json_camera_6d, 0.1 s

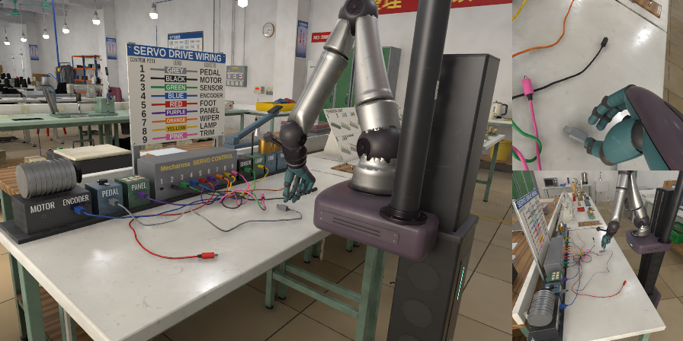R 106 86 1129, -28 92 26, 64 -2 77, 17, tips 15 31 125, 24 63 125, 6 63 125, -10 40 66, -21 39 59. Base. Camera 403, 4 -97 -25
{"arm": {"position": [0.106, 0.086, 1.129], "rotation": [-0.715, -0.381, 0.586, 0.641, -0.023, 0.767], "gripper": 0.017, "thumb": [0.015, 0.031, 0.125], "index": [0.024, 0.063, 0.125], "middle": [0.006, 0.063, 0.125], "ring": [-0.010, 0.040, 0.066], "little": [-0.021, 0.039, 0.059]}, "base": [0.000, 0.000, 0.000]}

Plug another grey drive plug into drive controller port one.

{"arm": {"position": [0.100, 0.094, 1.144], "rotation": [-0.712, -0.360, 0.603, 0.620, 0.083, 0.780], "gripper": 0.014, "thumb": [0.015, 0.032, 0.125], "index": [0.023, 0.061, 0.125], "middle": [0.006, 0.062, 0.125], "ring": [-0.010, 0.040, 0.067], "little": [-0.021, 0.039, 0.060]}, "base": [0.000, 0.000, 0.000]}
